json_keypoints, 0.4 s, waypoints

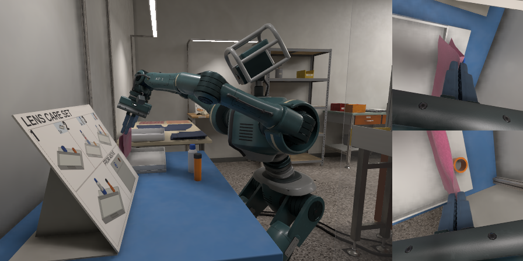R 495 -332 156, 39 -3 -92, 89 -23 39, 2. L 549 -128 160, 39 -5 -92, 89 -23 39, 2. Base. Camera 647 809 296, -38 -91 -15, -92 39 -1
{"right": {"points": [447.8, -328.6, 266.7, 484.9, -329.7, 152.1, 504.5, -334.9, 160.6]}, "left": {"points": [502.0, -121.8, 270.5, 558.6, -130.4, 164.5, 539.0, -125.4, 155.9]}, "base": [0.0, 0.0, 0.000]}

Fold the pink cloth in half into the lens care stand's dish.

{"right": {"points": [414.4, -327.5, 221.6, 445.0, -326.6, 105.1, 463.5, -331.3, 111.7]}, "left": {"points": [469.1, -122.6, 225.6, 518.2, -128.7, 115.8, 499.9, -124.1, 109.2]}}
